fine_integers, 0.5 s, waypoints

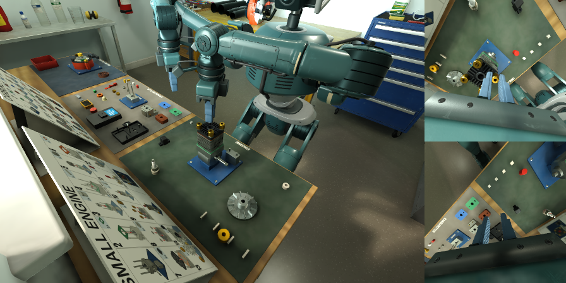R 373 -231 186, 0 0 -100, 52 85 0, 25. L 415 -17 180, 0 0 -100, -89 -46 0, 15. Base. Camera 791 318 528, -56 -49 -67, -67 74 2
37265,-23117,18606,8513,30225,11,2458,41531,-1669,18013,-26819,16310,45,1459,0,0,0

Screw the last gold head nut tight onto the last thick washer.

37278,-23123,18608,8514,30229,14,2458,41530,-1670,17812,-26550,16736,47,2959,2,0,0
